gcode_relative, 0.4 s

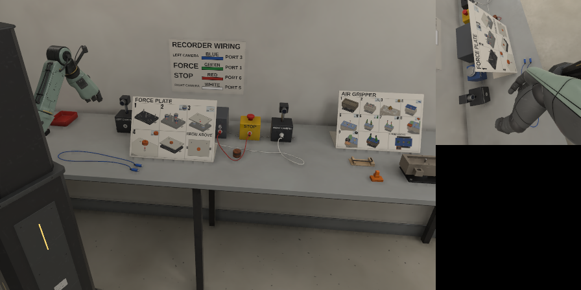R 217 -566 1157, 61 -57 -55, -69 -5 -72, 47, tips 20 10 149, 19 102 150, 8 52 89, -13 49 80. Base. Camera -1032 349 1720, 46 -73 -51, -85 -53 0

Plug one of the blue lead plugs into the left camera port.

G91 G1 X0.0 Y0.0 Z0.0 A0.0 B0.0 C0.0 S47.5
M100 (base) 106.2 -11.2 -12.6
